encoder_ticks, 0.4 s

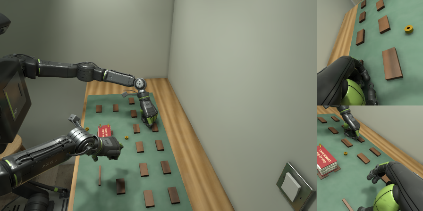R joints 115 72 -120 116 103 -41 18, 439 -223 950, -15 31 -94, 90 43 0, 60, tips 15 9 124, 24 84 125, 6 85 125, -10 40 66, -21 39 59. L joints 78 15 -84 35 113 -60 -61, 647 100 827, 0 0 -100, -35 94 0, 9, tips 18 -30 106, 18 -64 107, 6 -43 74, -10 -40 66, -21 -39 59. Torso joints 374. Base. Camera 482 -882 1587, 19 82 -53, 98 -19 6
3353,2872,688,3367,3219,1586,2251,60,15,9,124,24,84,125,6,85,125,-10,40,66,-21,39,59,2932,2224,1093,2449,3336,1363,1356,9,18,-30,106,18,-64,107,6,-43,74,-10,-40,66,-21,-39,59,374,0,0,2048

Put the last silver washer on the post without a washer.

3354,2871,688,3367,3218,1586,2252,60,15,10,124,24,83,125,6,84,125,-10,41,65,-21,39,59,2930,2224,1093,2446,3335,1363,1354,0,18,-35,106,19,-57,108,6,-43,74,-10,-40,66,-21,-39,59,374,0,0,2048
